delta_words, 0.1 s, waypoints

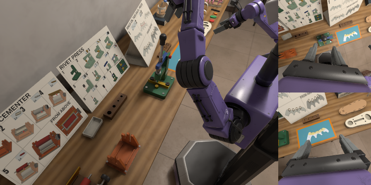R 492 653 1104, -54 74 40, 59 0 81, 94. L 140 408 778, -21 93 31, 83 0 56, 48. Base. Camera 1649, 0 75 66, 100 0 0

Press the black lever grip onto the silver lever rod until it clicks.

done
